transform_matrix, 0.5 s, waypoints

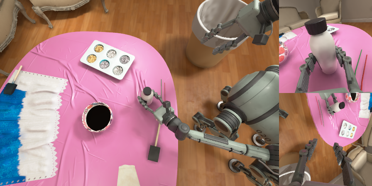R 467 135 293, 37 34 -87, 80 36 48, 56. L 533 398 59, 95 -2 -31, -2 -100 0, 54. Camera 361 547 732, 28 -19 -94, -63 -77 -4
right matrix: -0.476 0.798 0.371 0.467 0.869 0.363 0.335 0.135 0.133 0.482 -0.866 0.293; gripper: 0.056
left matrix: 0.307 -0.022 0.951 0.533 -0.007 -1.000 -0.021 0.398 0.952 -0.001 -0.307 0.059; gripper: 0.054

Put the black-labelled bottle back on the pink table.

right matrix: -0.476 0.798 0.370 0.467 0.869 0.363 0.335 0.135 0.133 0.482 -0.866 0.293
left matrix: 0.308 -0.024 0.951 0.532 -0.006 -1.000 -0.023 0.397 0.951 0.001 -0.308 0.057; gripper: 0.086
